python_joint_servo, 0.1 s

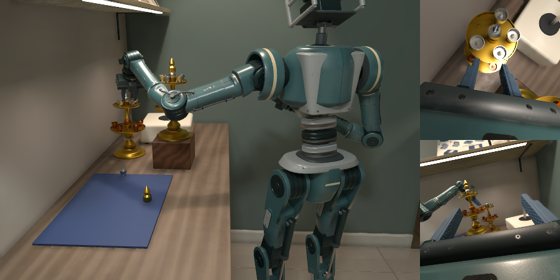R joints 2 24 -53 133 -18 -3 -146, 305 74 306, 46 80 38, 87 -50 1, 110. L joints 9 70 25 81 -109 84 -13, 450 634 282, 57 4 -82, 7 -100 0, 38. Torso joints 496. Base. Camera -1060 800 577, 90 -32 -31, -33 -94 0
right.servo_j([0.035, 0.411, -0.919, 2.326, -0.306, -0.047, -2.552])
right.gripper.move(0.110)
left.servo_j([0.154, 1.223, 0.439, 1.421, -1.909, 1.475, -0.229])
left.gripper.move(0.038)
torso.move(0.496)
base.move(0.000, 0.000, 0.000)

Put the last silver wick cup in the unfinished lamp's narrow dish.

left.servo_j([-0.017, 1.129, 0.644, 1.488, -1.993, 1.509, -0.215])
